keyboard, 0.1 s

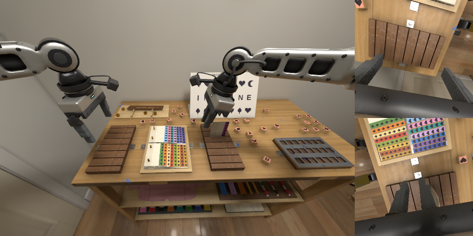R 101 284 312, -22 97 -1, -3 0 100, 20. L -256 271 283, 0 100 0, 3 0 -100, 110. Base. Head -2 40. Camera 430, 0 65 76, 100 0 0

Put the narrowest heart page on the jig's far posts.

R> d20 r1 w10 j3
